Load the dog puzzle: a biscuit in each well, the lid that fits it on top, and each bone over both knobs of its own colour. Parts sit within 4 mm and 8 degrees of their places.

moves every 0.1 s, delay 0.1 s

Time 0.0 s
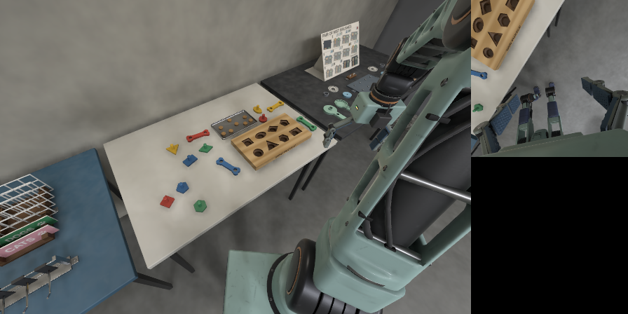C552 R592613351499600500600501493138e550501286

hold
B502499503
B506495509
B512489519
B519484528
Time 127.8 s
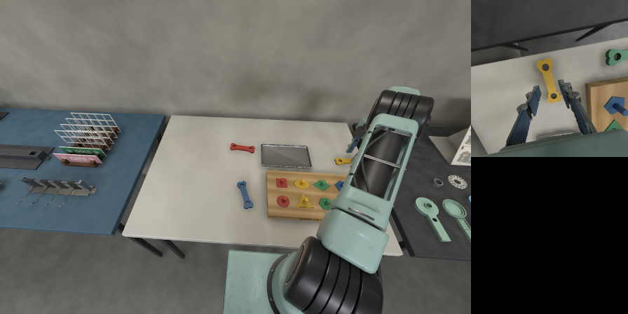C552 R637669388500600500502500400046e585562328

R503523499
R502524499
R500516500
R500508500
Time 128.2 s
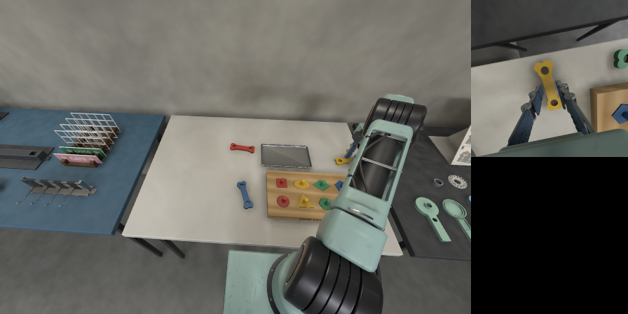C552 R638677388500600500502500400034e586568328

hold
hold
R500499499500500500484
hold
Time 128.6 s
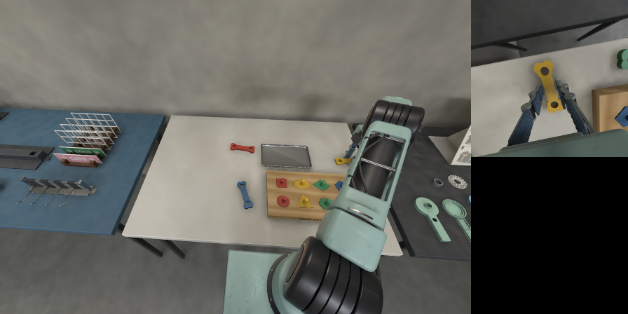C552 R638678387500600500502500400033e586569328

R500500500
hold
hold
hold
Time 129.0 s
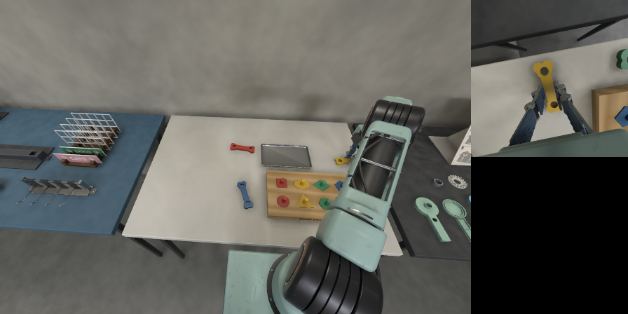C552 R638678387500600500502500400023e586569328

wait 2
R499492499500498500500
R497484498500496500500
R489478493500490500500
R479479486500485501500
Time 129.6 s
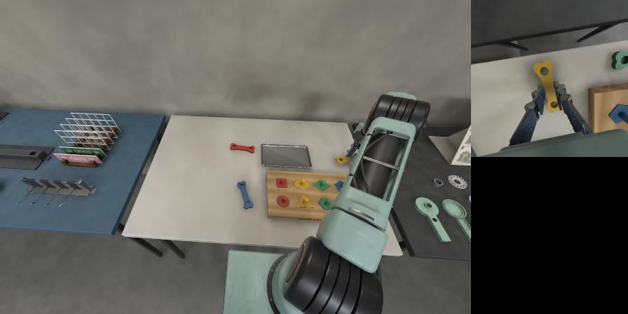C552 R637674387500600500506500400023e585565328

R473479482500482501500
R472482480499482500500
R471486480499482500500
R470487480499482501500
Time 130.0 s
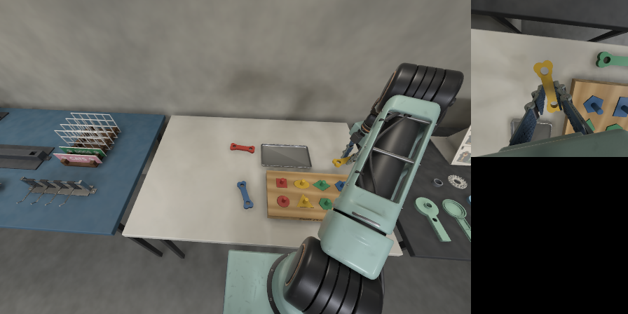C552 R625665379501600501533500406023e580547324

R470488479499481501500
R470489479499481501500
R469490479499482501500
R469490479499482501500
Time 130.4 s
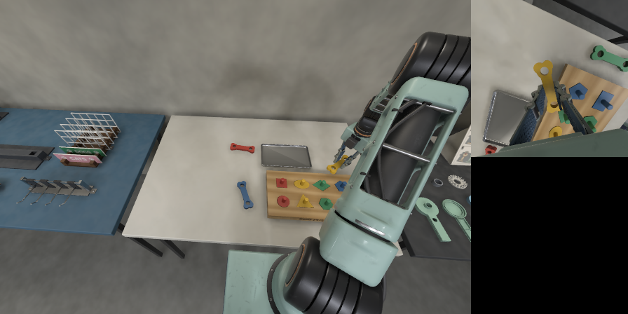C552 R612661370500600500558500418023e575533318

R469492479499482500500
R469493479500481500500
R469493479500482501500
R469493478499482501500
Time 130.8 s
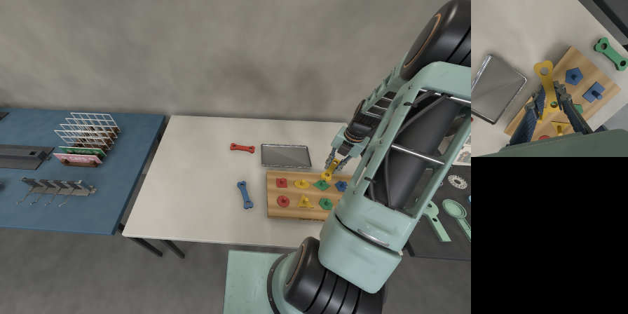C552 R599657361501600501578500438023e570523311

R468495478499482501500
R468496479499482500500
R469497479500482500500
R468499479500482501500
